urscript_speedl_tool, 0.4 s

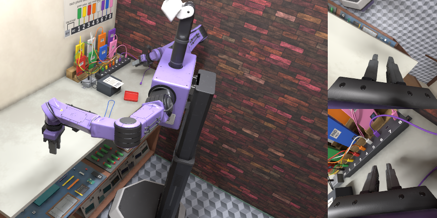R 4 1132 1996, -68 67 30, 68 42 60, 21. L -278 1015 976, 0 100 0, -18 0 -98, 24. Base. Camera 1215, 11 59 80, 98 -18 0

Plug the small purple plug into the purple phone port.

speedl(in_tool([-0.095, -0.010, -0.070, -0.50, -0.71, 0.70]), a=5) # right
rq_move(198) # right
speedl(in_tool([0.000, 0.000, 0.000, 0.00, 0.00, 0.00]), a=5) # left
rq_move(190) # left
set_base([0.000, 0.000, 0.000])
